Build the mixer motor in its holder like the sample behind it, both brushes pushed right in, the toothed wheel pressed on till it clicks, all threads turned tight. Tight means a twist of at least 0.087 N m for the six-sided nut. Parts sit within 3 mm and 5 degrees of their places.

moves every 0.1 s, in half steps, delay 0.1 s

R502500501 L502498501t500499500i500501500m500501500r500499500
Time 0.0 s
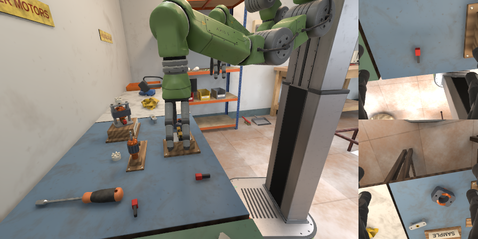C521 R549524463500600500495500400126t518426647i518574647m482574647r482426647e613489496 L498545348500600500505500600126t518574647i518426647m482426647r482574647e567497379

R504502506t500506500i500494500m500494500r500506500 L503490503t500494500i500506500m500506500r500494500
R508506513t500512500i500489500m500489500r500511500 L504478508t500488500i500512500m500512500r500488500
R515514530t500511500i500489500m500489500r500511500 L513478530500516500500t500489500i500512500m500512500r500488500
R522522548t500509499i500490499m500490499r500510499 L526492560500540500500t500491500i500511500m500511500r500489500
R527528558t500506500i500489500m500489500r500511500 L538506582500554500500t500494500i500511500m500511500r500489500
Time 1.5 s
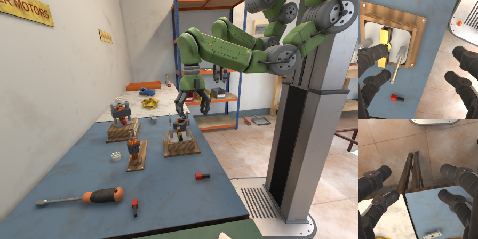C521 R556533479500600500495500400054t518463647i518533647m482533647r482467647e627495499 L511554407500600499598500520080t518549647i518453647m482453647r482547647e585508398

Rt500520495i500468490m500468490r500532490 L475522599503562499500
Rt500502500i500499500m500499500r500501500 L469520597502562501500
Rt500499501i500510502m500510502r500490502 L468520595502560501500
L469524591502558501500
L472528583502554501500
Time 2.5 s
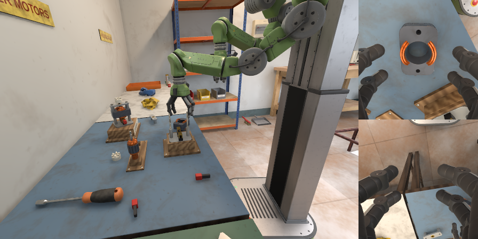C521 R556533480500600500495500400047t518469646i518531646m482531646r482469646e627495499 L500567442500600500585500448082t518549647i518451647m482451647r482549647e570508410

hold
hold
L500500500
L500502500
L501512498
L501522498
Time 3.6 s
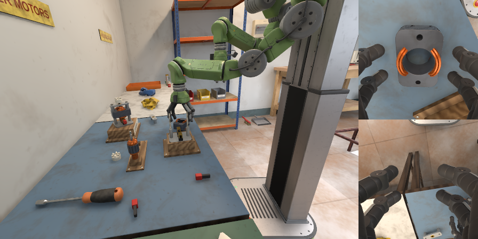C521 R556533480500600500495500400047t518469646i518531646m482531646r482469646e627495499 L500577442500600500586500449082t518549647i518451647m482451647r482549647e570510410

L502516501i500504500m500504500r500496500
Li500504500m500504500r500496500
L503502499t500498500i500504500m500504500r500496500
L503500499t500496500i500505500m500505500r500495500
Lt500496500i500505500m500505500r500495500
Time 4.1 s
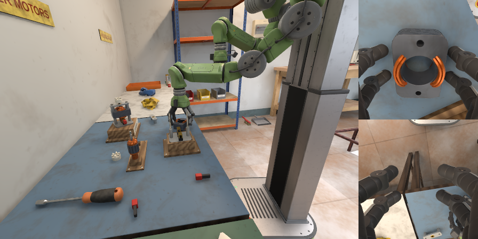C521 R556533480500600500495500400047t518469646i518531646m482531646r482469646e627495499 L500580442500600500586500449070t518543647i518457647m482457647r482543647e570510410

Lt500495500i500505500m500505500r500495500
Lt500495500i500505500m500505500r500495500
Lt500495500i500505500m500505500r500495500
Lt500495500i500505500m500505500r500495500
Lt500500499i500505500m500505500r500495500
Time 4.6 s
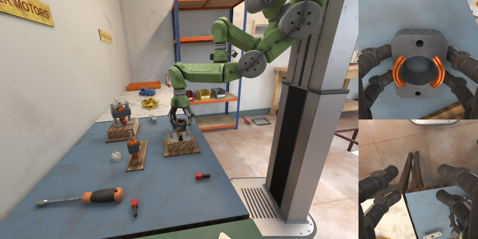C521 R556533480500600500495500400047t518469646i518531646m482531646r482469646e627495499 L500580442500600500586500448056t518536647i518464647m482464647r482536647e570510410

Lt500490498i500515497m500515497r500485497
Lt500471491i500539486m500539486r500461486
Lt500456481i500556468m500556468r500443468
Lt500454477i500559463m500559463r500440463
Lt500455478i500559464m500559464r500441464
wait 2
L502494501
L502492501
hold
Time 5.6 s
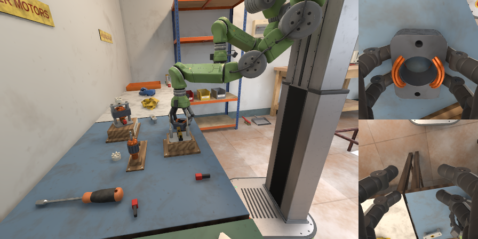C521 R556533480500600500495500400047t518469646i518531646m482531646r482469646e627495499 L500580442500600500586500449051t518533646i518467646m482466646r482533646e570510410

hold
hold
L501486498
L501474498
L501458496
L501438492500502500500
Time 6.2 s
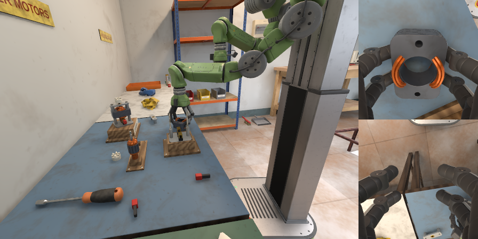C521 R556533480500600500495500400047t518469646i518531646m482531646r482469646e627495499 L500577442500600500586500449051t518533646i518467646m482466646r482533646e570510410

L500424475500512500500
L496416456500524500500
L494422437500536500500
L492430423500546500500
L491438415498550499500
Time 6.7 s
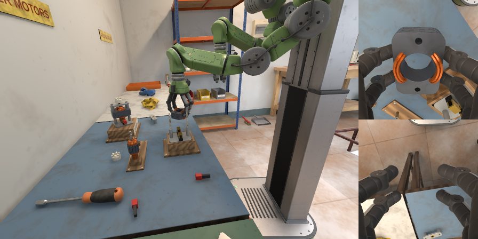C521 R556533480500600500495500400047t518469646i518531646m482531646r482469646e627495499 L498558431499600501573501432051t518533646i518466646m482467646r482533646e571507405

L490438412498550499500
L490438412498548499500
L491440413498548499500
L493442415498548499500
L491446419498546499500e485470476
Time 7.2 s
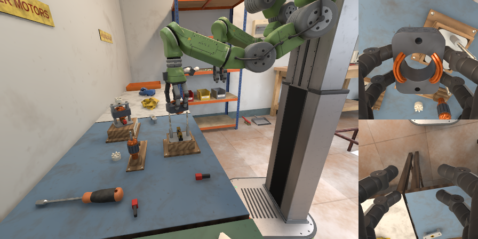C521 R556533479500600500495500400047t518469646i518531646m482531646r482469646e627495499 L496543408500600500536500407051t518533646i518466646m482467646r482533646e569503399

L493462434500538500500e486474478
L495484452500528500500e491484484
L500502475498514499500e496496492
L501508492498504499500e499500497
L502506501e500502500
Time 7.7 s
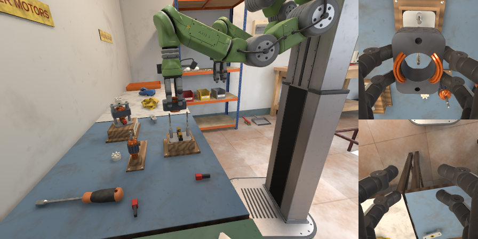C521 R556533479500600500495500400047t518469646i518531646m482531646r482469646e627494499 L494539395500600500510500401051t518533646i518466646m482467646r482533646e567500395

Le500500500
L504494501
hold
hold
hold
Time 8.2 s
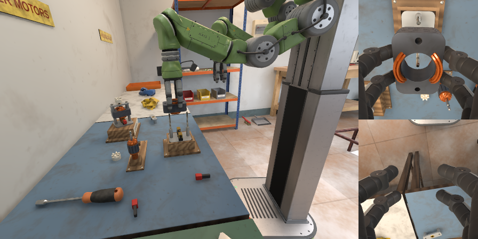C521 R556533479500600500495500400047t518469646i518531646m482531646r482469646e627494499 L494540395500600500510500401051t518533646i518466646m482467646r482533646e567500395

L502496501
L504496501
L504496501
hold
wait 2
L512494502
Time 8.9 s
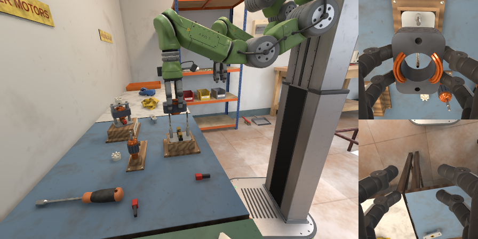C521 R556533479500600500495500400047t518469646i518531646m482531646r482469646e627494499 L494540395500600500510500401051t518533646i518466646m482467646r482533646e567500395

L520496503
L518504502
L510512501
L504516501
L502516501
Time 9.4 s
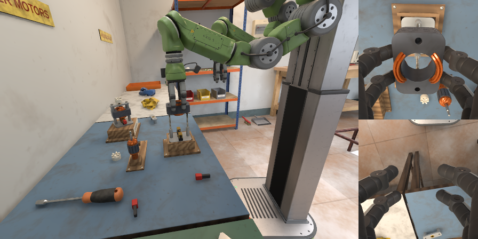C521 R557533479500600500495500400047t518469646i518531646m482531646r482469646e627494499 L497543395500600500510500401051t518533646i518466646m482467646r482533646e571502395

Re498502499 L502524501e506502500
L502534501e506508500
L502540501e508514501
L503540499e506514500
L504534499
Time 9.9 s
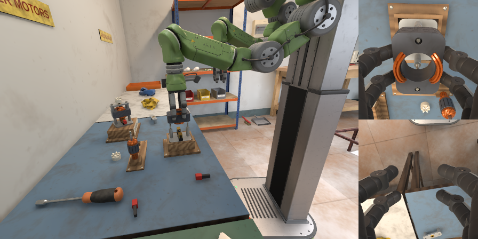C521 R556533479500600500495500400047t518469646i518531646m482531646r482469646e627495499 L496552395501600500510500401051t518533646i518466646m482467646r482533646e572505395

L504526501
L502516501
L502508501
L504502501
hold
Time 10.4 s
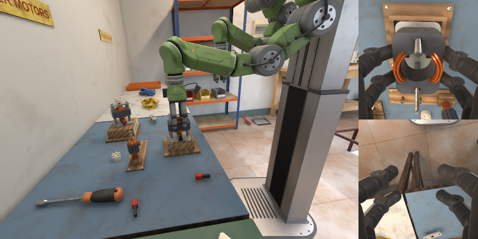C521 R556533479500600500495500400047t518469646i518531646m482531646r482469646e627495499 L497559395500600500510500401051t518533646i518466646m482467646r482533646e573507395

hold
hold
L502502501t500466487i500549477m500549477r500452477
L502500501t500488497i500519496m500519496r500482496
Lt500501500i500500501m500500501r500500501
Lt500501500i500499500m500499500r500501500
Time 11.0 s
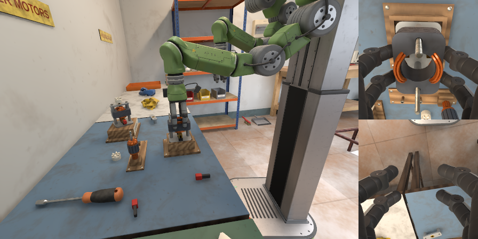C521 R557533479500600500495500400047t518469646i518531646m482531646r482469646e627495499 L497559395500600500510500401053t518535646i518466647m482466647r482535647e573507395

Lt500501500i500498500m500498500r500501500
Lt500501500i500498500m500498500r500501500
Lt500504500i500495500m500495500r500505500
Lt500509501i500492500m500491500r500509500
Lt500507501m500493500r500507500
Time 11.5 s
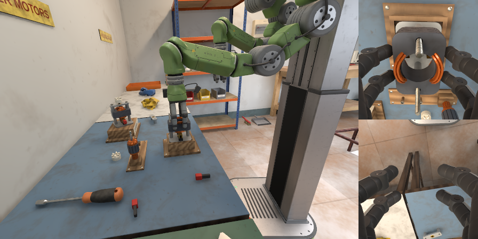C521 R556533479500600500495500400047t518469646i518531646m482531646r482469646e627495499 L497559395500600500510500401065t518540646i518460647m482460647r482540647e573507395

Lt500504500
hold
R499502504499496502500 L503492499
R488508511499486502500 L502478501
R472520520500470500500 L499458504500496500500t500495500i500505500m500505500r500495500
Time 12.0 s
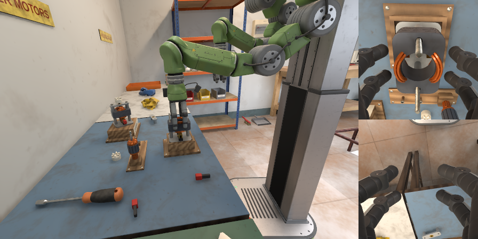C521 R555534480499600500499500400047t518469646i518531646m482531646r482469646e626496498 L497557395500600500511500401073t518544646i518456647m482456647r482544647e573507395

R455534533500450500500 L492438512500486500500t500489500i500511500m500510500r500490500
R439544543500436500500 L482434528500466500500t500488500i500512500m500512500r500488500
R430550550500428500500 L470448545500438500500t500488500i500512500m500512500r500488500
R430552552501424503500 L462464557500420500500t500488500i500512500m500512500r500488500
R427552554501422503500 L458472562500414500500t500492500i500508500
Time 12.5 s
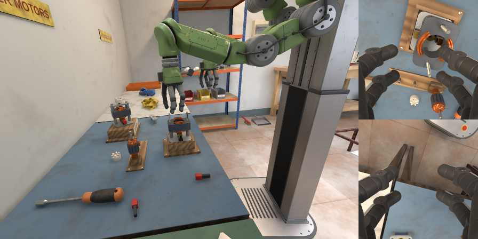C521 R539546492501600500555499416047t518469646i518532646m482532646r482468646e614499494 L490543404500600500550500414041t518528646i518471647m482471647r482529647e565497398

R428552552501422503500 L465476554500426500500t500490498i500516496m500516496r500484496
R430550552501422503500 L477482537500448500500t500499500i500502500m500502500r500498500
R430552550499422502500 L489490520501470503500t500496499i500506498m500506498r500494498
R430550550499422502500 L497494508501488503500t500482493i500525489m500525489r500475489
R430548550501424504500 Lt500498500i500504500m500504500r500496500
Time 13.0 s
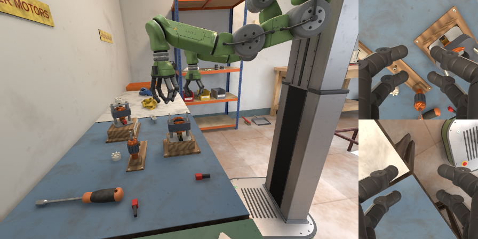C521 R519561506502600499597498474047t518469646i518532646m482532646r482468646e594501496 L484540413500600500581500442014t518516644i518486643m482486643r482514643e560491402

R431548548501428504500 Lt500505502i500493503m500493503r500507503
R442542540501440503500
R461528527501458503500 Lt500505502
R480514516501474503500
R494504506
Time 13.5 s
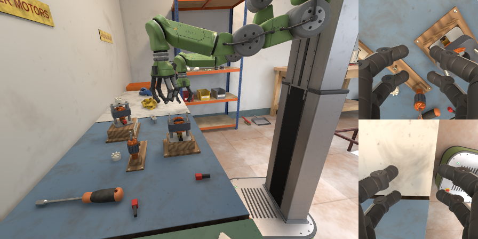C521 R505570515501600499598499522047t518469646i518532646m482532646r482468646e581500500 L484540413500600500581500442026t518521647i518480646m482480646r482520646e560491402

hold
R503498497501500503500
R501498498
hold
hold
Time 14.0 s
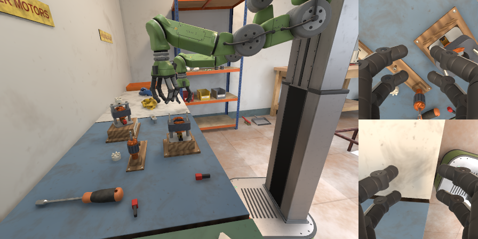C521 R505570515500600500597500523047t518469646i518532646m482532646r482468646e581501500 L484540413500600500581500442026t518521647i518479646m482479646r482521646e560491402

hold
B505503503
L504498499 B515510510
B527518517
B537525522
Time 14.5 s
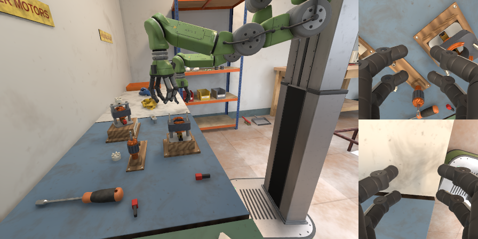C521 R499570509499600499597501525047t518469646i518532646m482532646r482468646e573501495 L481538407499600499583500444026t518521647i518479646m482479646r482521646e555491396

B543529526
B546531528
B545530528
B541528526
B534523521
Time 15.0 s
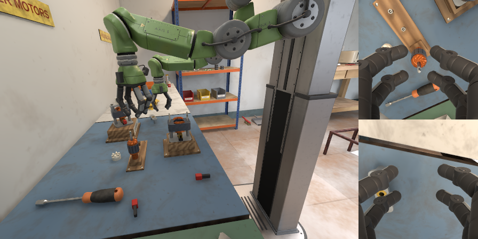C521 R466571479501600500594499535047t518469646i518532646m482532646r482468646e544501474 L458540375500600500588500453026t518521647i518479646m482479646r482521646e536491374

B524516515
B513509509
hold
hold
hold
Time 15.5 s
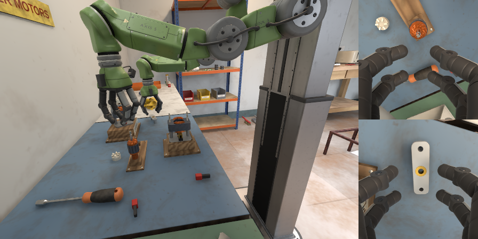C521 R459570470500600500593500538047t518469646i518532646m482532646r482468646e537501467 L455540366500600500589500455026t518521647i518479646m482479646r482521646e532491367

hold
hold
hold
hold
hold
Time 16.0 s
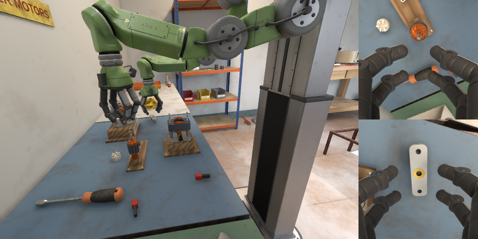C521 R459570470500600500593500538047t518469646i518532646m482532646r482468646e536501467 L454540366500600500589500455026t518521647i518479646m482479646r482521646e531491367

hold
hold
L504512502
L503526504
L503532504
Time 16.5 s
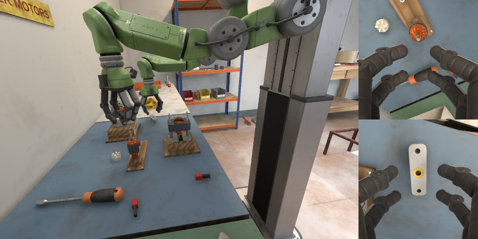C521 R459570471500600500593500538047t518469646i518532646m482532646r482468646e536501467 L455542367500600500590500455026t518521647i518479646m482479646r482521646e531492367

L503530504
L504518502
hold
hold
hold
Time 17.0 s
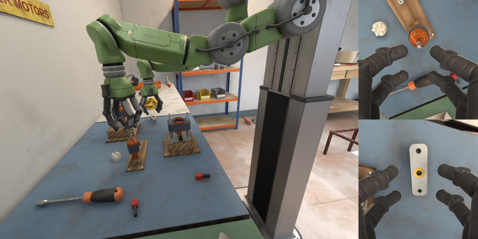C521 R459570471500600500593500538047t518469646i518532646m482532646r482468646e536501467 L455547368500600500589500455026t518521647i518479646m482479646r482521646e532494368

hold
L500512496500498500500
L500528496
L502538496
L501538498t500497500i500502500m500502500r500498500
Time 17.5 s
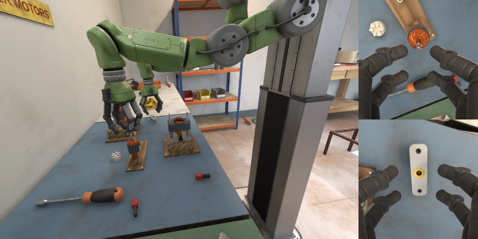C521 R459570471500600500593500538047t518469646i518532646m482532646r482468646e536501467 L455552367500600500590500456026t518521647i518479646m482479646r482521646e532496367

L503530499t500495500i500504500m500504500r500496500
L503520499t500495500
L503510499t500495500i500504500m500504500r500496500
Lt500495500i500504500m500504500r500496500
Lt500495500i500504500m500504500r500496500
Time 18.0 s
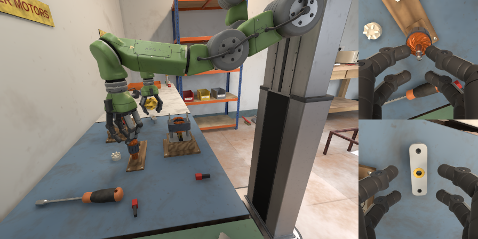C521 R459570471500600500593500538047t518469646i518532646m482532646r482468646e536501467 L455557367500600500590500456014t518514647i518484646m482484646r482516646e532498367

Lt500495500i500504500m500504500r500496500
Lt500495500i500504500m500504500r500496500
Lt500495500i500504500m500504500r500496500
Lt500499500i500502500m500504500r500496500
Lt500500499i500499500m500504500r500496500
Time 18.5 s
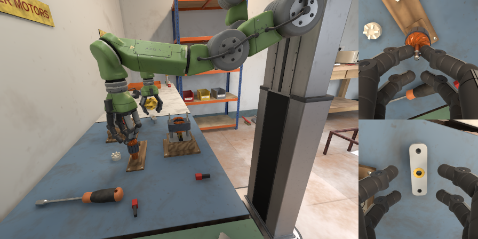C521 R459570471500600500593500538047t518469646i518532646m482532646r482468646e536501467 L455557367500600500590500456006t518509647i518488647m482490646r482510646e532498367

Lm500504500r500496500
Lm500505500r500495500
Lt500495499i500507498m500505498r500495498
Lt500487494i500520491m500516491r500484491
L502496501t500480489i500530484m500526483r500474483
L502490501t500478487i500531482m500528481r500472481
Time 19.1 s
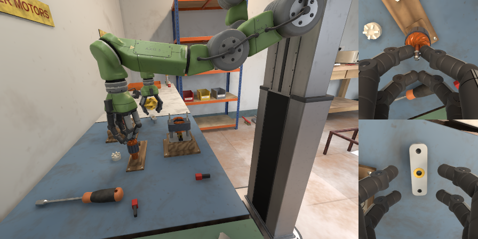C521 R459570471500600500593500538047t518469646i518532646m482532646r482468646e536501467 L455557367500600500590500456003t518508646i518489646m482495646r482505646e532498367

L503482499m500528482r500472482
L503472499t500479488
L502462501
L502448501
L509438500
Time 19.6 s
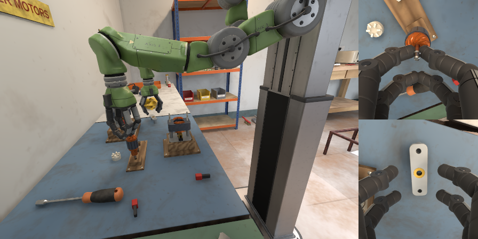C521 R459570471500600500593500538047t518469646i518532646m482532646r482468646e536501467 L455551367500600499590500456002t518507646i518489646m482495645r482505645e532495367

L531432496501500498500
L557434494
L581446493
L595458496
L598462506e576498501
